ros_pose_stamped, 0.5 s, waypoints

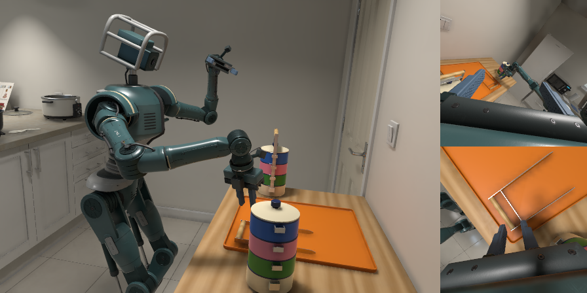R 565 -323 135, 14 27 -95, 92 -38 3, 29. L 362 207 532, 45 -89 -13, -81 -46 37, 110. Base. Camera 669 -1280 544, -20 95 -24, 98 21 5
right_pose: {position: {x: 0.5654, y: -0.3226, z: 0.1346}, orientation: {x: -0.820, y: -0.552, z: -0.136, w: 0.072}}
right_gripper: {position: 0.0289}
left_pose: {position: {x: 0.3617, y: 0.2066, z: 0.5318}, orientation: {x: 0.701, y: -0.267, z: 0.488, w: 0.446}}
left_gripper: {position: 0.1100}
base: {forward: 0.0000, left: 0.0000, turn_left: 0.000}

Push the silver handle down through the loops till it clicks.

right_pose: {position: {x: 0.5440, y: -0.2798, z: 0.0584}, orientation: {x: -0.701, y: -0.701, z: -0.091, w: 0.095}}
left_pose: {position: {x: 0.3618, y: 0.2067, z: 0.5318}, orientation: {x: 0.701, y: -0.267, z: 0.488, w: 0.446}}
base: {forward: 0.0002, left: -0.0001, turn_left: 0.000}
